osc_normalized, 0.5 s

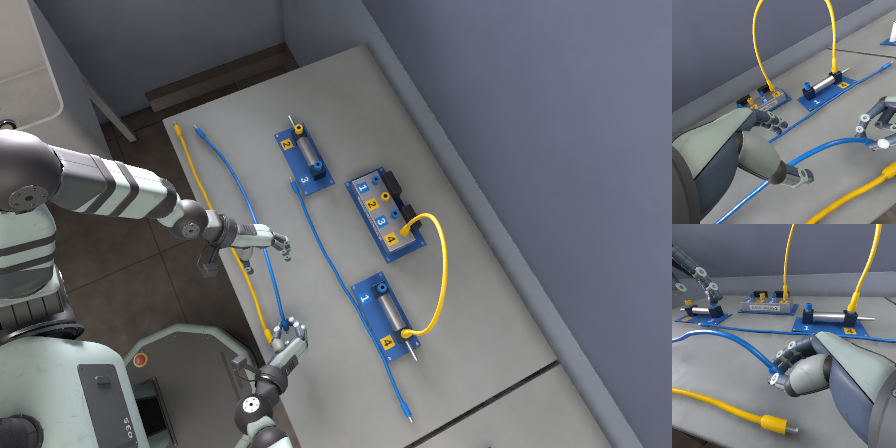R 424 27 48, 8 78 -62, 99 -11 -1, 8, tips 13 30 104, 21 50 106, 6 50 105, -8 35 47. L 441 149 128, 0 -44 -90, -100 1 0, 67, tips 13 -2 105, 20 -81 106, 5 -82 105, -8 -34 55. Base. Camera 447 -77 1009, 17 26 -95, 91 -42 5

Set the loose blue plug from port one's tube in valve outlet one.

[0.003, -0.080, 0.632, 0.389, -0.017, 0.104, 1.00, 0.000, 0.000, 0.000, 0.000, 0.000, 0.000, 0.000, 0.000, 0.000, 0.000, 0.000, 0.000, -0.006, 0.397, 0.101, -0.028, 0.003, -0.003, 0.15, 0.000, -0.066, 0.000, -0.001, 0.105, 0.001, 0.000, 0.088, 0.000, 0.000, 0.000, 0.000, 0.000, 0.000, 0.000]
